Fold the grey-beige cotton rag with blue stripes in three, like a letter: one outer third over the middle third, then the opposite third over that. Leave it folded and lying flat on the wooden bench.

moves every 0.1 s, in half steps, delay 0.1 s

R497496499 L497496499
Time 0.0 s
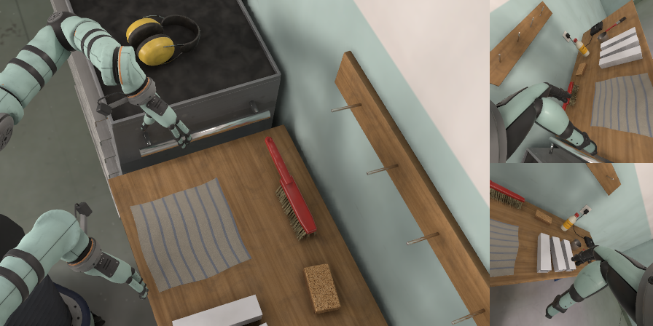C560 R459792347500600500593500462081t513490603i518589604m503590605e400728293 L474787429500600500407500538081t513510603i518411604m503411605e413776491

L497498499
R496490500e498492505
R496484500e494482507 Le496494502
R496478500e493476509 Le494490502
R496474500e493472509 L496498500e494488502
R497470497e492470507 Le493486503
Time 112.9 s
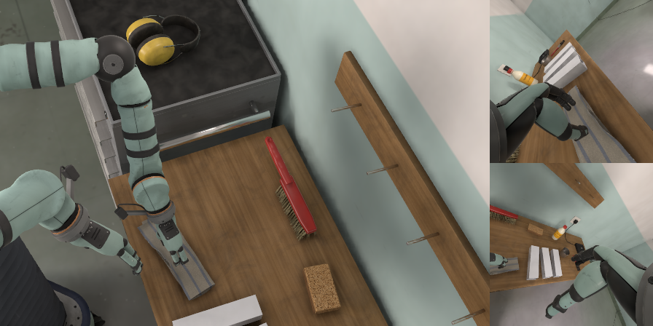C560 R459757347500600500593500462081t513490603i518589604m503590605e391689301 L478842382500600501440499580042t513488604i518434605m503434605e449740442

L496534500e497538497
L497524499e497528497
L496516500e497522499
L497504499e498512501
L498496501e500502500
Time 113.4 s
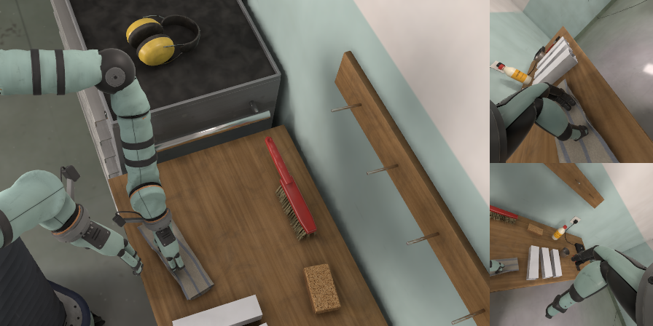C560 R459757347500600500593500462081t513490603i518589604m503590605e391689301 L477851382500600500440499580042t513488604i518434605m503434605e448748441

L498488501e502494499
L497474499e504478498
L497462499e504468500
L497470499e503476501
L497488499e501492497
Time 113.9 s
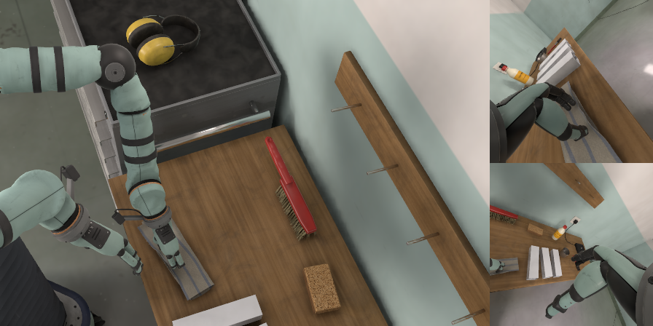C560 R459757347500600500593500462081t513490603i518589604m503590605e391689301 L477847382500600500440500580042t513488604i518434605m503434605e449744442

Le500500496
hold
L498492501500498500500t500502500i500498500m500497500
L494468502500496500500t500508500i500492500m500492500
L490442506500494500500t500513500i500487500m500487500
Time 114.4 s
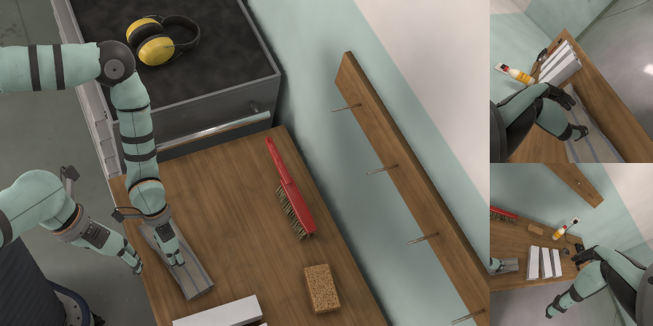C560 R459757347500600500593500462081t513490603i518589604m503590605e391689301 L477845382500600500439500579042t513488604i518433605m503433605e449743442

L482424514500492500500t500517500i500484500m500484500
L476414521500488500500t500516499i500488500m500484500e490420523
L468416532500484500500i500493499e480420532
L463422543501482502500i500495499e470434549
L460426546501480502500e460452566
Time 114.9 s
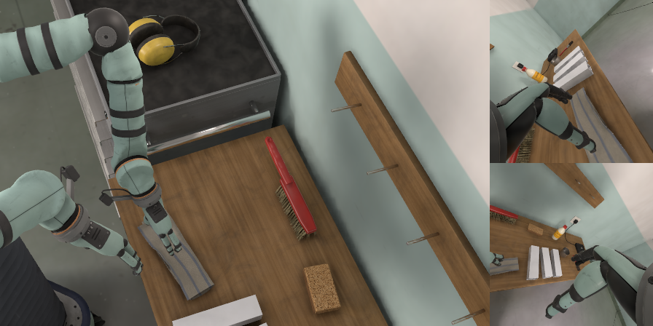C560 R459757347500600500593500462081t513490603i518589604m503590605e391689301 L472826387501600500432501573081t512509604i518413605m503412606e446725449

L457428548500480500500e450466579
L459432547500482500500e445476576
L462436544501482502500e442482569
L464444538501484502500e442492560
L470450532501486502500e447494551
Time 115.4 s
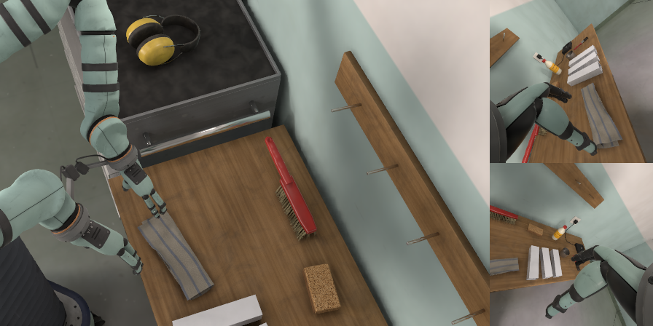C560 R459757347500600500593500462081t513490603i518589604m503590605e391689301 L463809399501600499421501561081t512510603i518412605m503411606e432716470

L474458528503488501500
L479468522503492501500
L486482512500496500500
L494492502
hold
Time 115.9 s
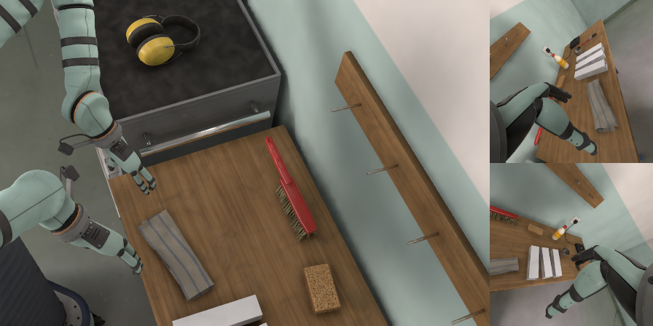C560 R459757347500600500593500462081t513490603i518589604m503590605e391689301 L456798407500600500414500552081t512510603i518412605m503410606e420714480

hold
hold
hold
L496496500
hold
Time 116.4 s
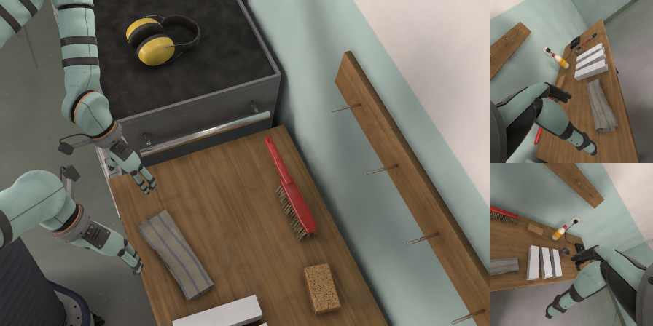C560 R459757347500600500593500462081t513490603i518589604m503590605e391689301 L456798407500600500414500552081t512510603i518412605m503410606e420714480

hold
hold
hold
hold
hold
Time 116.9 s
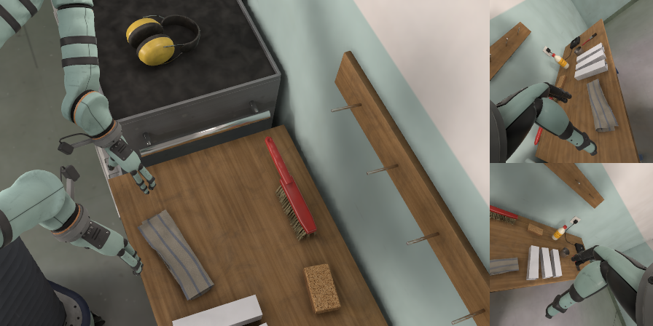C560 R459757347500600500593500462081t513490603i518589604m503590605e391689301 L456798407500600500414500552081t512510603i518412605m503410606e420714480

hold
hold
hold
hold
hold
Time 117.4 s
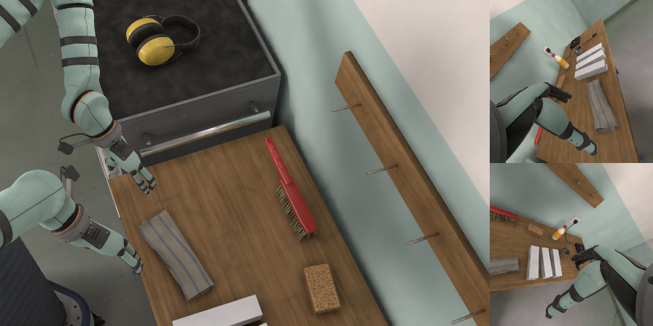C560 R459757347500600500593500462081t513490603i518589604m503590605e391689301 L456798407500600500414500552081t512510603i518412605m503410606e420714480

done
